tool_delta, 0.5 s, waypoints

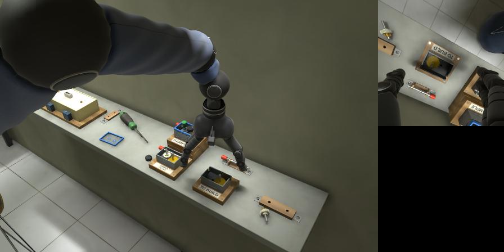R 46 656 696, -1 100 0, -98 -1 20, 152, tips 0 -88 178, 15 86 179, -15 88 179. Base. Camera 758, -2 60 80, 100 4 0

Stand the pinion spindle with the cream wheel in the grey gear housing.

R511486504494506516481t500510499i500491499m500488500 B500500500
